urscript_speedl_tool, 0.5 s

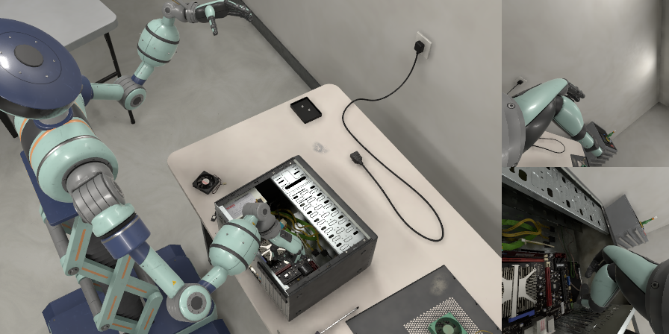R 47 1575 845, -10 95 -28, 99 5 -15, 7, tips 18 31 107, 18 61 108, 6 45 65, -10 42 57. L -101 1123 1408, 52 -2 -85, -84 15 -52, 96, tips 15 12 123, 21 -106 124, 4 -106 125, -13 -107 122. Camera 2438, -3 79 61, 100 4 0

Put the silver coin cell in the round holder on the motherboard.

speedl(in_tool([0.038, 0.001, 0.107, 0.08, -0.09, 0.01]), a=5) # right
rq_move(255) # right
set_thumb([0.000, 0.000, 0.000]) # right
set_index([0.000, 0.000, 0.000]) # right
set_middle([0.000, 0.000, 0.000]) # right
set_ring([0.000, 0.000, 0.000]) # right
speedl(in_tool([0.000, 0.000, 0.000, 0.00, 0.00, 0.00]), a=5) # left
rq_move(0) # left
set_thumb([0.000, 0.000, 0.000]) # left
set_index([0.000, 0.000, 0.000]) # left
set_middle([0.000, 0.000, 0.000]) # left
set_ring([0.000, 0.000, 0.000]) # left
